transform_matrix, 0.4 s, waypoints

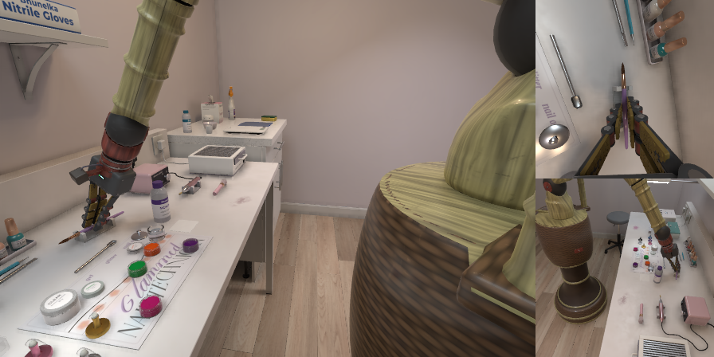R 713 423 35, 34 34 -87, 74 47 48, 10. Camera -33 423 373, 77 -55 -34, -58 -82 0
matrix: -0.571 0.745 0.345 0.713 0.815 0.467 0.342 0.423 0.094 0.477 -0.874 0.035; gripper: 0.010

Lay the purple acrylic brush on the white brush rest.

matrix: -0.571 0.746 0.344 0.713 0.816 0.468 0.340 0.424 0.093 0.475 -0.875 0.035; gripper: 0.025
